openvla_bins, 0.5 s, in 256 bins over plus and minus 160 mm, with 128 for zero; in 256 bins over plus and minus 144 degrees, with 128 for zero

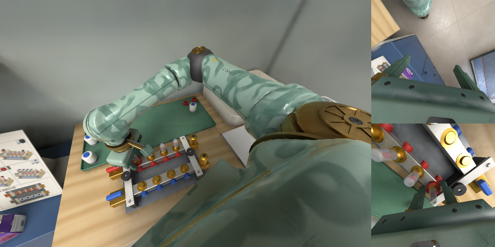R -176 132 449, 1 64 77, -14 76 -63, 42. L -446 394 44, -1 64 76, -31 73 -61, 110. Base. Head -42 50. Camera 1410, 0 -64 -77

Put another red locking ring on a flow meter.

128 121 119 128 128 128 96 128 128 128 128 128 128 255 128 128 128 128 128
